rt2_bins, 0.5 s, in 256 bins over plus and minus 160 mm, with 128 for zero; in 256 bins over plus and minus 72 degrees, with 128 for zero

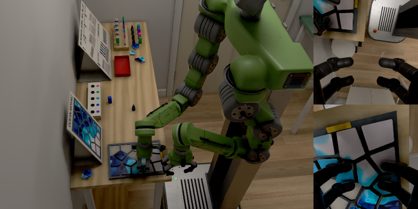R 366 80 19, 0 0 -100, 14 99 0, 46, tips 18 -30 131, 18 32 130, -18 28 130, -18 -27 130. L 235 193 126, 0 0 -100, -99 -11 0, 40, tips 19 28 131, 18 -28 130, -18 -28 131, -18 28 130. Base. Camera 435 855 1302, -9 -65 -75, -99 9 4

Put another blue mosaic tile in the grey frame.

0 120 94 148 128 128 124 158 128 126 127 128 128 129 128 131 128 128 125 128 128 128 128 128 128 128 174 128 128 128 128 128 128 128 128 128 128 128 128 128 128 128
